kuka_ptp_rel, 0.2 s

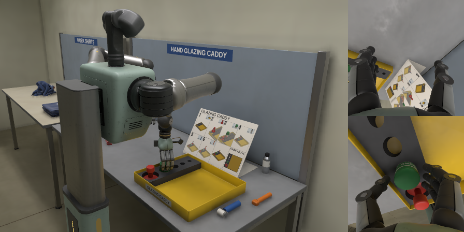R joints 93 -8 -118 102 -62 -1 -49, 347 75 77, -3 -2 -100, -38 -92 3, 72, tips 0 -46 145, 23 44 146, 0 44 147, -23 44 146. L joints 121 64 -125 119 -72 0 -8, 487 349 237, 17 0 -99, 86 50 15, 126, tips 0 76 145, 23 -74 147, 0 -74 147, -23 -74 147. Torso joints 830. Base. Camera -500 -1022 772, 61 74 -30, 77 -63 1

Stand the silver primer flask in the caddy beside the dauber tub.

R: PTP_REL {A1 1.86, A2 0.68, A3 1.87, A4 1.69, A5 -1.29, A6 1.35, A7 0.97}
R: GRIP(72.2)
